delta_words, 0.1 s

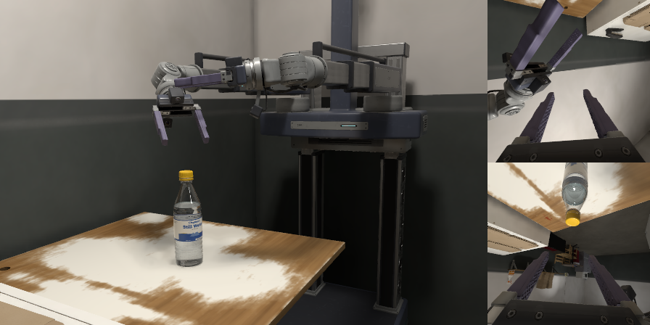R -130 76 908, 29 60 -75, 93 0 36, 80. L -132 -42 917, -99 10 1, -1 0 -100, 58. Camera 1129, 0 14 99, 100 2 0

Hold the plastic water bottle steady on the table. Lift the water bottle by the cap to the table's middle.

R left 1 down 29 near 1 L left 1 down 28
